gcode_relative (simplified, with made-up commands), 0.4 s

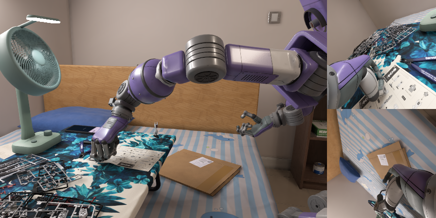R 483 52 246, 63 73 25, 29 7 -95, 23, tips 17 21 107, 17 73 108, 6 43 74, -10 40 66. L 438 668 222, 0 0 -100, 40 -92 0, 0, tips 18 -36 106, 19 -55 107, 7 -44 66, -10 -41 59. Camera -267 903 563, 82 -51 -24, -53 -85 1

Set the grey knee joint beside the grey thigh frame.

T2 G91 G1 X0.2 Y-0.2 Z18.0 A0.0 B0.0 C0.0 S0.1
T2 M100 (middle) 0.0 -1.0 -1.4
T2 M100 (ring) 0.0 -1.3 -1.1
